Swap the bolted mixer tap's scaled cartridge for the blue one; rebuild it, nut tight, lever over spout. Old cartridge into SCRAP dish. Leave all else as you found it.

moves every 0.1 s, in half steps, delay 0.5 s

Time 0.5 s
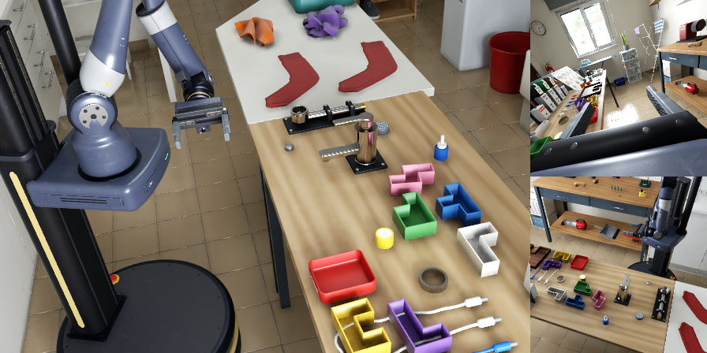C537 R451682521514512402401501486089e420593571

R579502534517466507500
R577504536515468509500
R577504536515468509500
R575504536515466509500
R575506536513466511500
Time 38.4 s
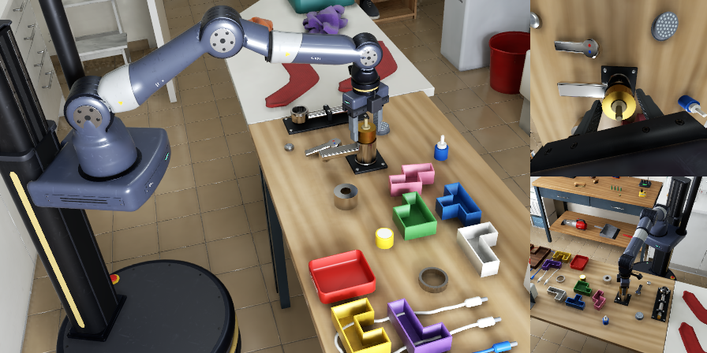C537 R543721568500600500595500531063e461637562

R498498498500500500460
R498498498500500500460
R496498498500500500460
R496498498500492500490
R496498498500456500490
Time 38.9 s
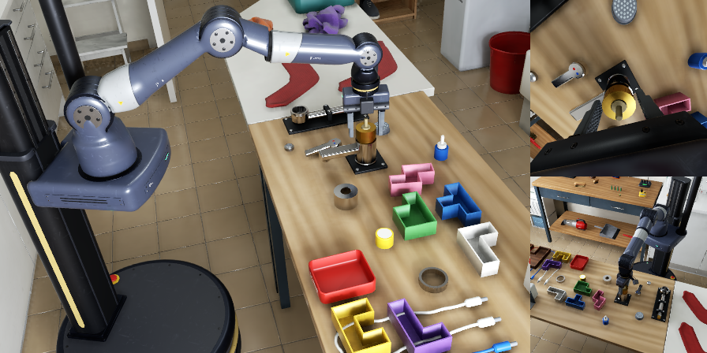C537 R543721569500600500600500495062e461637563

R496498498500418500490
R496498498500396500500
R496498498500390500500
R496496498500388500500
R496496498498386500500
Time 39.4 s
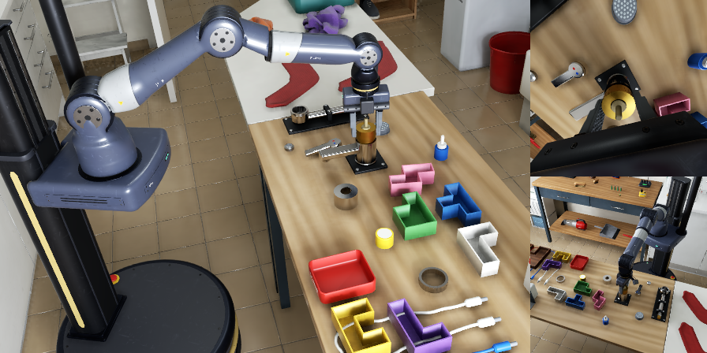C537 R543721568500600500600500501050e461637563

R496496498498386500500
R496496498498386500500
R496496498498386500500
R496496498498386500500
R496494498498388500500
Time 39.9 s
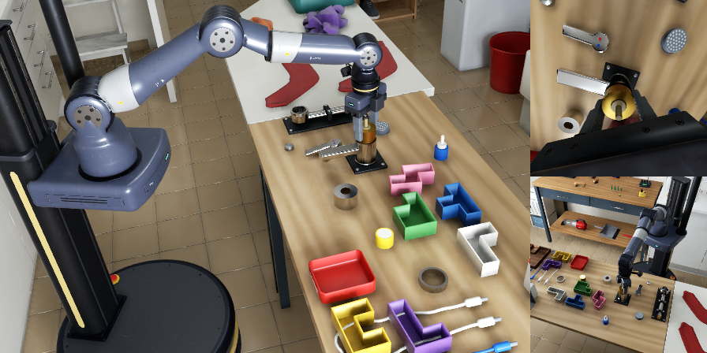C537 R543721568500600500555500583050e461637562

R496494498498386500500
R496494498498386498500
R496494498498388498500
R496494498498388498500
R496494498498388498500
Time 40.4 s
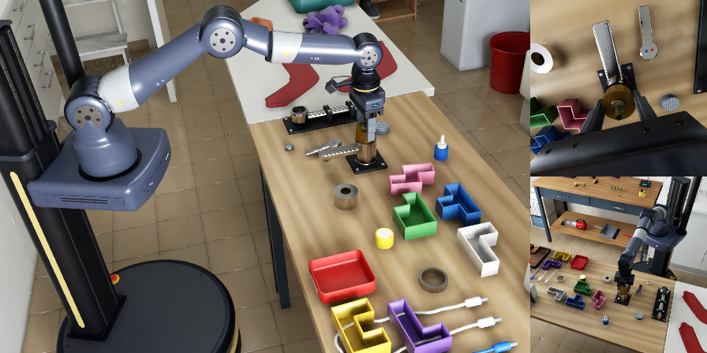C537 R543721569500600501456499590050e461637562

R496492498498386498500
R496492498498386498500
R496492498498386498500
R498492498500386498500
R496492498500390498500
